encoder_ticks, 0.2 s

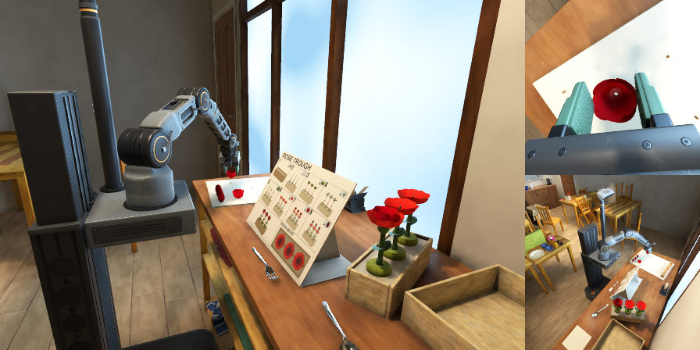R joints -53 61 70 14 24 156, 440 532 83, 19 41 -89, 90 -43 0, 49. Torso joints 577. Base. Camera 91 -939 500, 32 90 -28, 94 -33 0
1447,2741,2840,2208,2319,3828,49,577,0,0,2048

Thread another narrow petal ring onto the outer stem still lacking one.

1477,2660,2925,2217,2316,3813,39,577,0,0,2048
